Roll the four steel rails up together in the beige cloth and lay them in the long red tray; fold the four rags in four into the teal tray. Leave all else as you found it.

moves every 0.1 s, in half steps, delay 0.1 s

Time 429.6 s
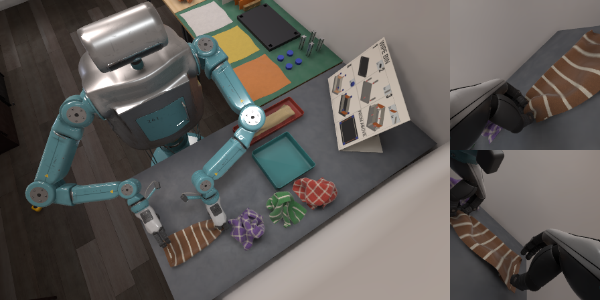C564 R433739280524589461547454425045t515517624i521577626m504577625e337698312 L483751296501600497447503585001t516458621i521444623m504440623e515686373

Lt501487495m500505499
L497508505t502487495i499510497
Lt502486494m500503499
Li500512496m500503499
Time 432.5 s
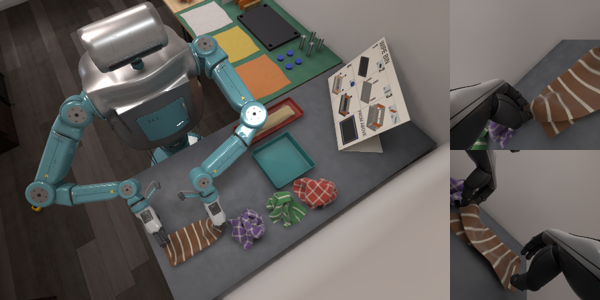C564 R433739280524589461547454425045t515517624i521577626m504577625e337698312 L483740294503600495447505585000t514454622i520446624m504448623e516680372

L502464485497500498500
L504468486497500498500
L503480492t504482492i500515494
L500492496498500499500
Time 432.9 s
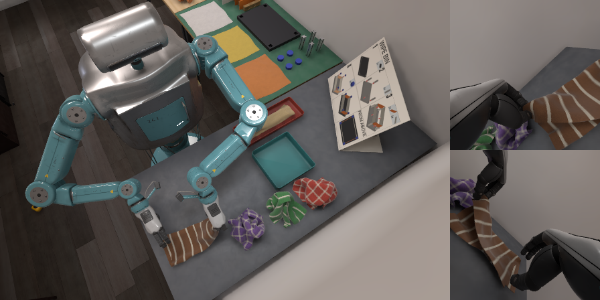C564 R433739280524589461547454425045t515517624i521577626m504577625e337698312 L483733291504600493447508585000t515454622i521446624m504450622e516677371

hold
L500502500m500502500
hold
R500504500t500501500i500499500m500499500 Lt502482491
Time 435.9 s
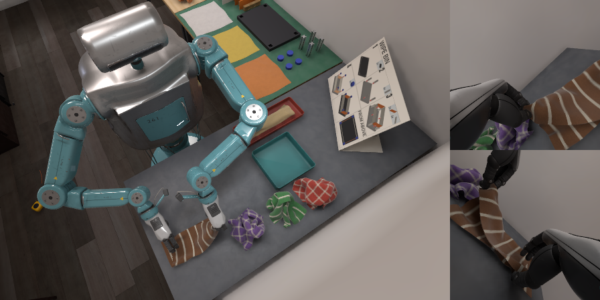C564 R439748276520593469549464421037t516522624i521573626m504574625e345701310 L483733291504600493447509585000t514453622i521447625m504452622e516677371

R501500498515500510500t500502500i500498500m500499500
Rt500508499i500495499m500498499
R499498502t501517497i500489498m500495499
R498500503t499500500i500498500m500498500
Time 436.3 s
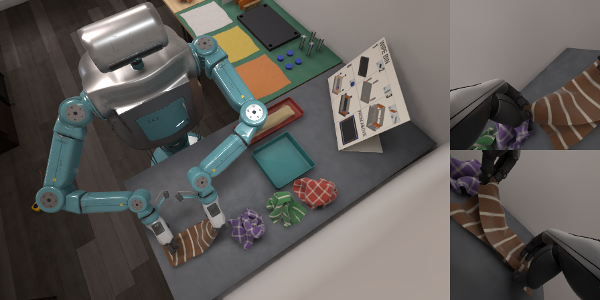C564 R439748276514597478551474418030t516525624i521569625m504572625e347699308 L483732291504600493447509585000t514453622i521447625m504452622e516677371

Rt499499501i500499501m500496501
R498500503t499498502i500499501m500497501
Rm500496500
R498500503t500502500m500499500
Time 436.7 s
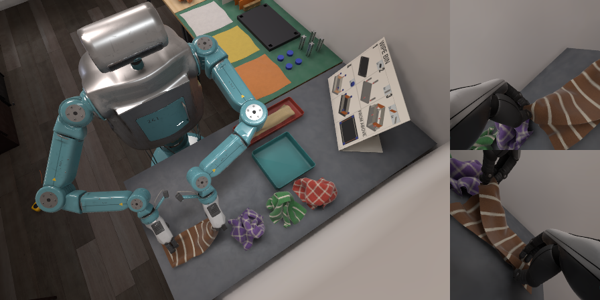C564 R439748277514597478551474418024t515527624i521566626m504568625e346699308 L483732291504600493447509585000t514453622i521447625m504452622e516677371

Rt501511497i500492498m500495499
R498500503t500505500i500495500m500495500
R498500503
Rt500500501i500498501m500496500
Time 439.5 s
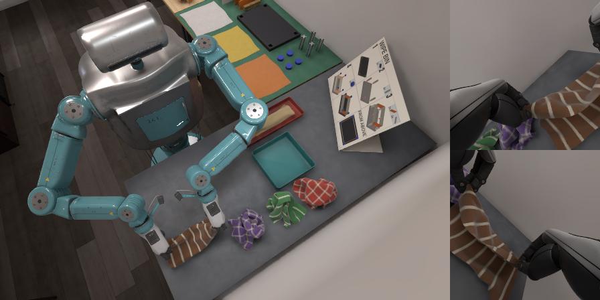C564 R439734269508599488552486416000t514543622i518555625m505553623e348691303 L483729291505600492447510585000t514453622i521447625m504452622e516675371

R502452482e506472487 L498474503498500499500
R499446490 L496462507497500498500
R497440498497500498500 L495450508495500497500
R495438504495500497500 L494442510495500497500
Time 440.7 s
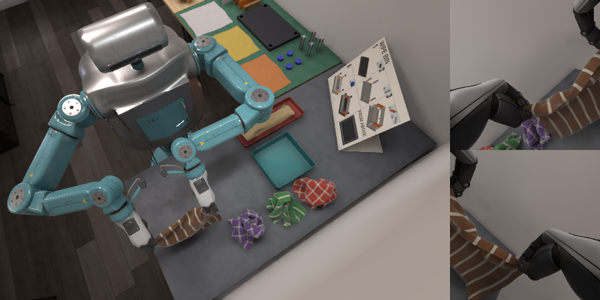C564 R434698273511598483552479417000t514543622i518555625m505553623e345675299 L477698300510598483448520583000t514453622i521447625m504452622e520659372

R489474517 L490474515
L497492505
R500500500 Li502519492
Li503519492
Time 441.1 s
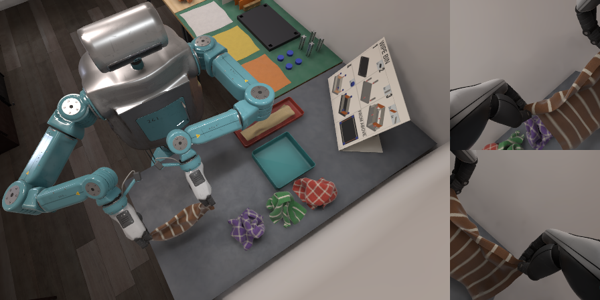C564 R432694275511598483552479417000t514543622i518555625m505553623e344674299 L476694302511598483448521583000t514452622i518444626m504452622e520657371

hold
hold
Lt502482491m500502499
hold
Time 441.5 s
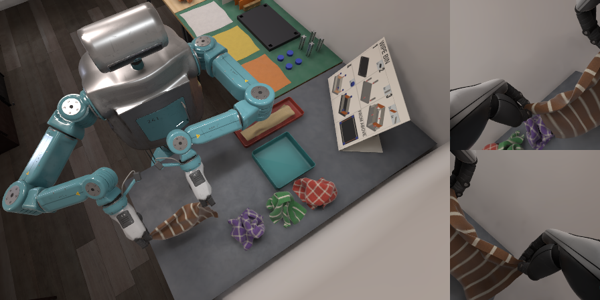C564 R433694275511598483552479417000t514543622i518555625m505553623e344674299 L476694302511598483448521583000t516452622i523446626m504452622e520657371

hold
hold
hold
hold
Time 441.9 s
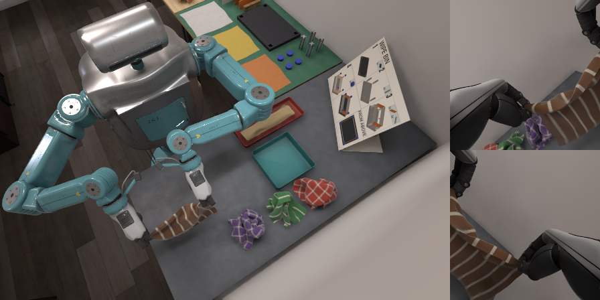C564 R433694275511598483552479417000t514543622i518555625m505553623e344674299 L476694302511598483448521583000t516452622i523446626m504453622e520657371

hold
hold
hold
hold
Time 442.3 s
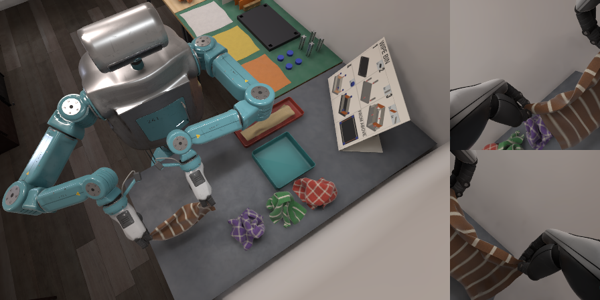C564 R433694275511598483552479417000t514543622i518555625m505553623e344674299 L476694302511598483448521583000t516452622i523446626m504453622e520657371

hold
hold
hold
hold
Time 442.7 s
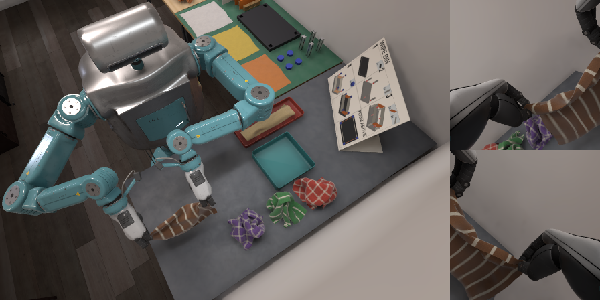C564 R433694275511598483552479417000t514543622i518555625m505553623e344674299 L476694302511598483448521583000t516452622i523446626m504453622e520658371

hold
hold
hold
hold
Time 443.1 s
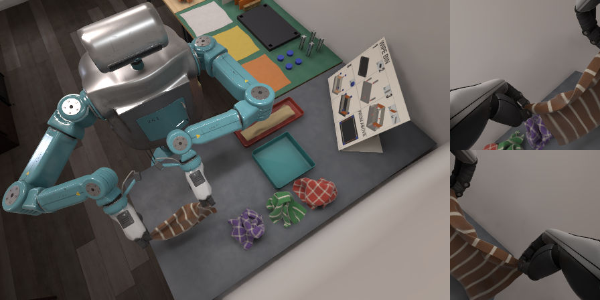C564 R432694275511598483552479417000t514543622i518555625m505553623e344674299 L476694302511598483448521583000t516452622i523446626m504453622e520658371

hold
hold
hold
hold
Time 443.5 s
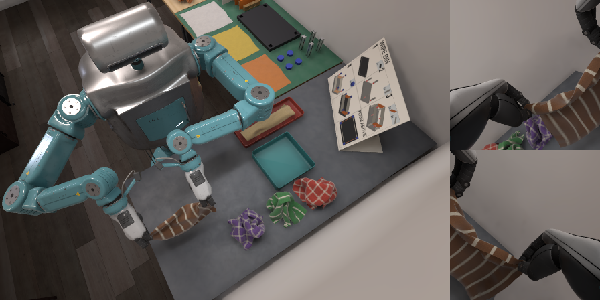C564 R432694275511598483552479417000t514543622i518555625m505553623e344674299 L476694302511598483448521583000t516452622i523446626m504453622e520658371

hold
R500512493 L500512496e500498500
R500524488 L504524490
R500530486 L505528489
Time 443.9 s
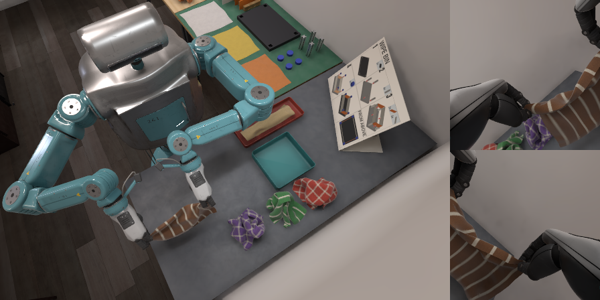C564 R432697274511598483552479417000t514543622i518555625m505553623e343675299 L476697301511598483448521583000t516452622i523446626m504453622e519658371

R501528484 L506528487
R503524480 L510526485
R507522478 L512522481
R513518475 L513518475
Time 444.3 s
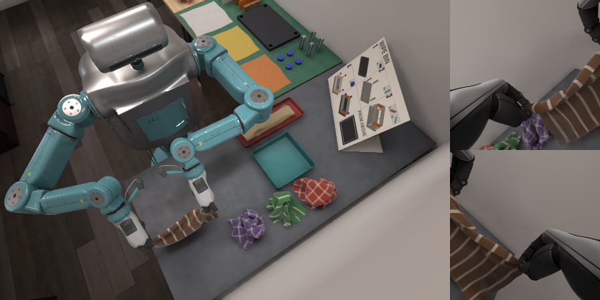C564 R433702270511598483552479417000t514543622i518555625m505553623e343677300 L478702298511598483448520583000t516452622i523446626m504453622e519661371

R515514472502500501500 L515516472502500501500
R516514470 L518514471
R518514471 L518512471
R516514470502500501500 L516512470502500501500
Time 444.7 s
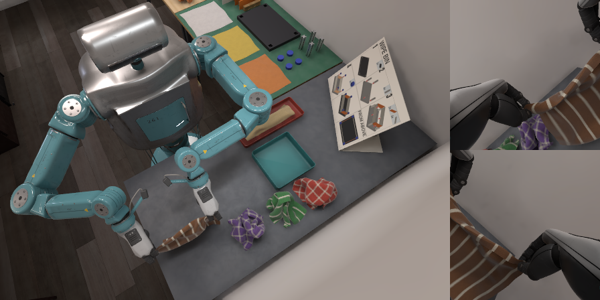C564 R437705264510598484552481417000t514543622i518555625m505553623e347679299 L482705292510598484448519583000t516452622i523446626m504453622e518663370

R516512470 L516514470
R516512470 L516514470
R518514471500500500500 L516514470e492500495
R516516470 L518514471502500501500
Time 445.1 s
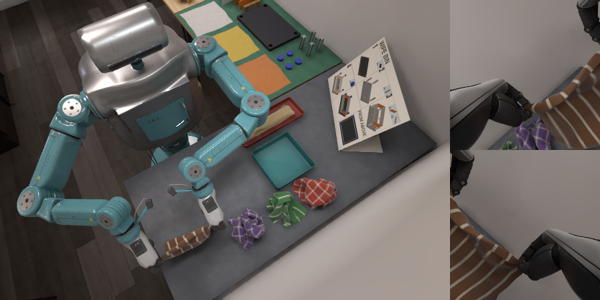C564 R440708258510598485552482417000t514543622i518555625m505553623e352680298 L485709285510598485448518583000t516452622i523446626m504453622e516664369

R515518472502500501500 L517518473
R513522475 L513522475501500503500
R514524478 L512524477
R513526480502500501500e515502498 L513526480502500501500
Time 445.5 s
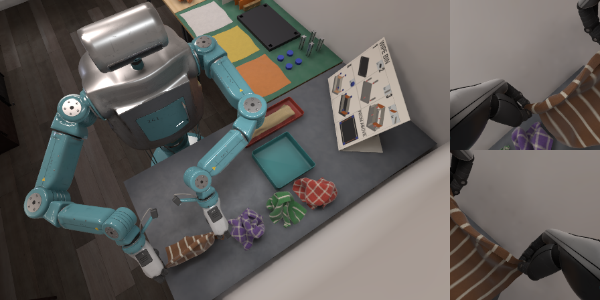C564 R443713252509599486552483416000t514543622i518555625m505553623e356682297 L488713280509599486447516583000t516452622i523446626m504453622e514666368

R513528480 L513528480
R513528480 L513528480
R513528480502500501500 L513530480502500501500
R513526480 L513528480
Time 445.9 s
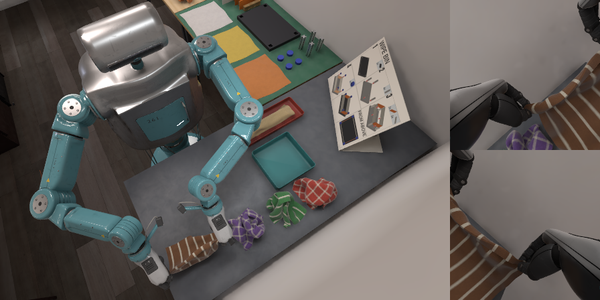C564 R446718248508599487552485416000t514543622i518555625m505553623e359682297 L490718276508599487448515584000t516452622i523446626m504453622e511669366

R512526481502500501500 L512524481
R507518488 L507516488
hold
hold
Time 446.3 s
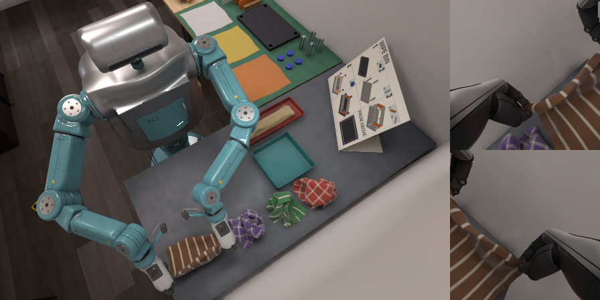C564 R448723245508599488553486416000t514543622i518555625m505553623e363684297 L492723273508599488447514584000t516452622i523446626m504453622e508671365

hold
hold
R500496500 L500496500
R501472503 L499478502
R500448504 L501460503
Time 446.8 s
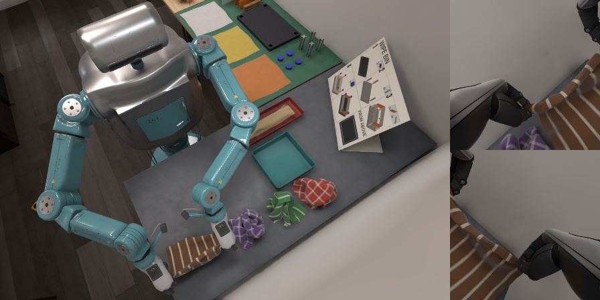C564 R448722245508599488553486416000t514543622i518555625m505553623e362684297 L492722273508599488447514584000t516452622i523446626m504453622e508671365

R500436504 L500450504502500501500
R500436504 L498450503e506468501
R499438506 L497452505
R496440510 L495454508
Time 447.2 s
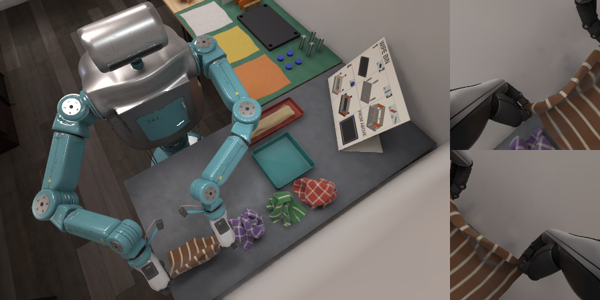C564 R448710246508599488553486416000t514543622i518555625m505553623e363679296 L492713273508599488447514584000t516452622i523446626m504453622e510666365

R490448520e492472495 L490458520
R484456530502500501500 L484462530502500501500
R477466540503500502500 L477470540
R475472548503500502500 L476472546503500502500
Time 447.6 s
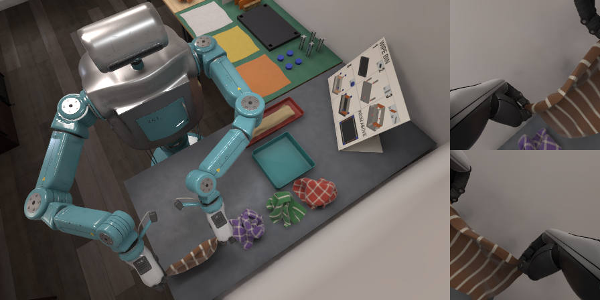C564 R446699250508599488553486416000t514543622i518555625m505553623e361674295 L490704278507599489448513584000t516452622i523446626m504453622e512661367

R474476550503500502500 L474476550e519482514
R472476549503500502500 L473478551503500502500e516480512
R472480549 L471482550503500502500
R472488549503500502500 L472488549
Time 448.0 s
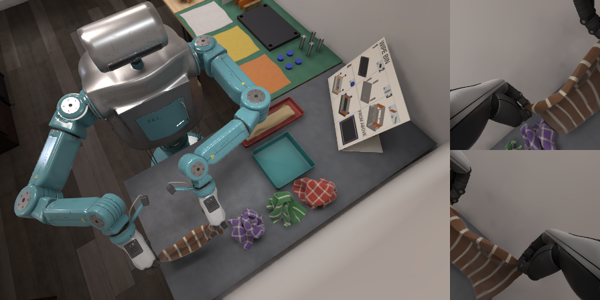C564 R439693262506599490553488416000t514543622i518555625m505553623e353672296 L484698289506599490447512584000t516452622i523446626m504453622e518657370

R473496547 L471494546503500502500
R473500547503500502500 L473498544
R471502546 L474502545
R474502545503500502500 L473504547504500500500
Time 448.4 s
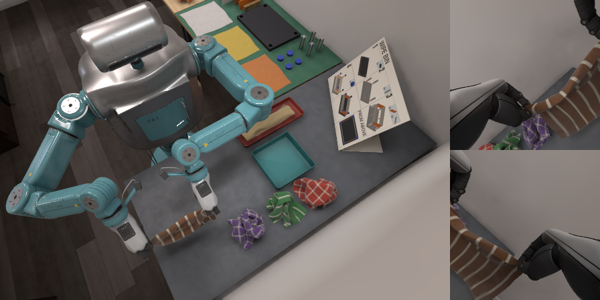C564 R433692272505600492553490416000t514543622i518555625m505553623e348671297 L478697300505599491447510584000t516452622i523446626m504453622e519658371

R474502545 L471504546e502494501
R474502545 L473502544503500502500
R473504544503500502500 L474502545
R476504542 L476502542e500490500
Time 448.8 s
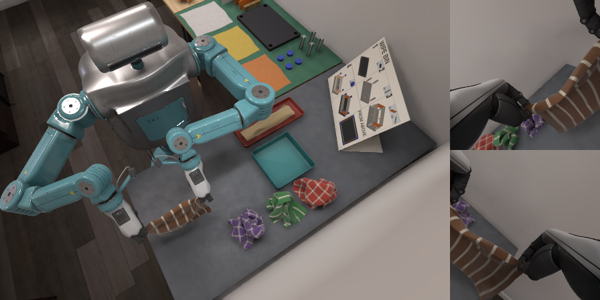C564 R428692281505600493553491415000t514543622i518555625m505553623e344671299 L473697308504600493447508585000t516451622i523446626m504453622e520657372

R486502527e486492503 L484502525e497486501
R495500508 L495500508e498494499
L499500502502500501500e498498499
hold
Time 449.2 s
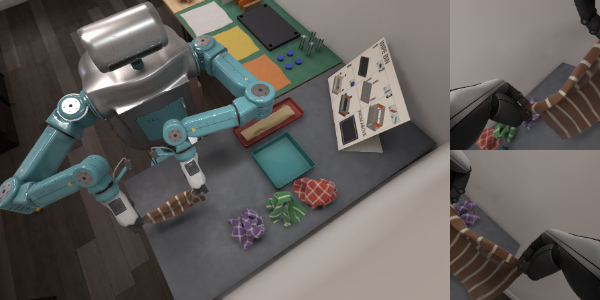C564 R425692287504600494553493415000t514543622i518555625m505553623e341670300 L469697314504600493447508585000t516451622i523446626m504453622e520655372

hold
hold
R500500500
hold
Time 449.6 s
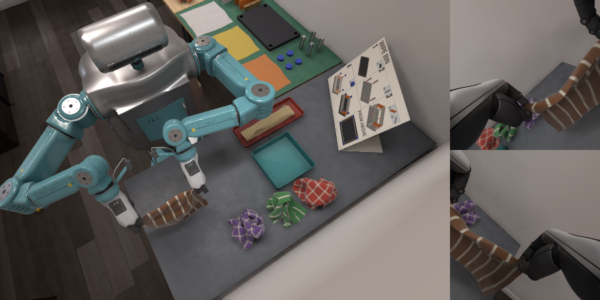C564 R425692287504600494553493415000t514543622i518555625m505553623e341670300 L469697314504600494447507585000t516451622i523446626m504453622e520655372

hold
hold
hold
hold
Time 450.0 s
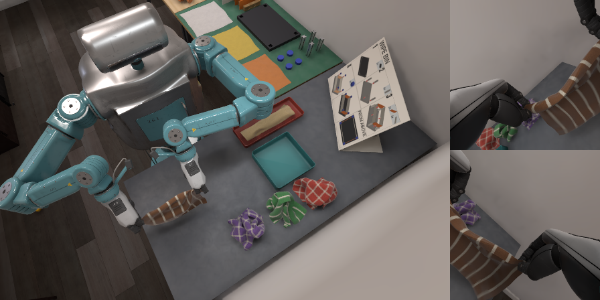C564 R425693287504600494553493415000t514543622i518555625m505553623e341670300 L469697314504600494447507585000t516451622i523446626m504453622e520655372

hold
hold
hold
hold
